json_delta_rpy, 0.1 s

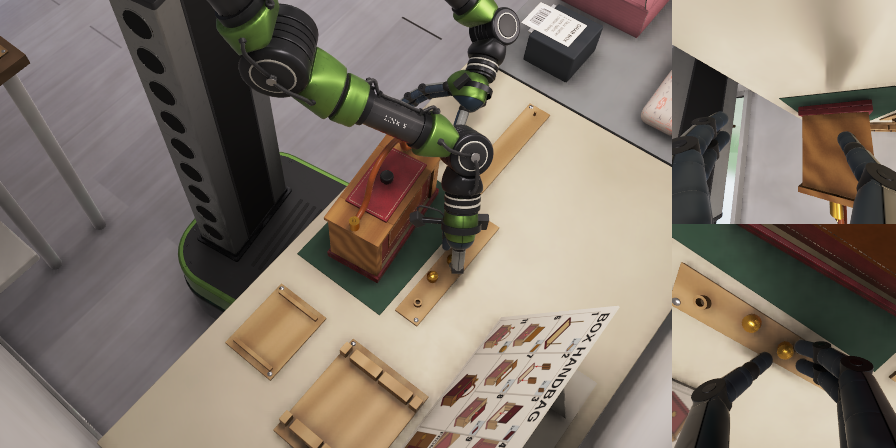R 524 -107 818, 0 0 -100, -50 86 0, 24, tips 0 -21 145, 12 20 147, -12 20 146. L 343 100 842, -45 -73 -51, 83 -55 5, 120, tips 0 69 145, 12 -68 147, -12 -68 147. Base. Camera 725 -740 2039, -30 41 -86, 85 53 -4

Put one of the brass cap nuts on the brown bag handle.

{"right": {"position": {"x": -0.4, "y": 0.7, "z": -4.1}}}
